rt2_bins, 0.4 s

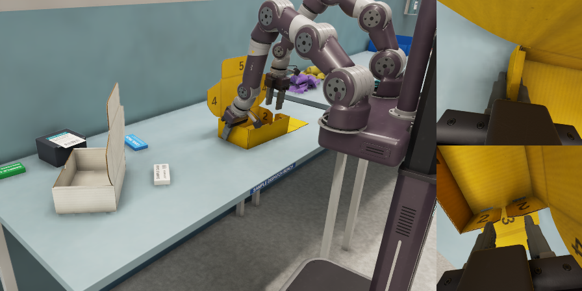R 457 -151 103, 7 -1 -100, 96 -27 7, 48. L 522 81 23, 43 -7 -90, -16 -99 0, 13. Base. Camera -254 1195 601, 54 -73 -42, -80 -60 3

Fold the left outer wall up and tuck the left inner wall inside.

0 119 103 130 130 130 71 194 128 128 128 128 128 128 254 128 128 128
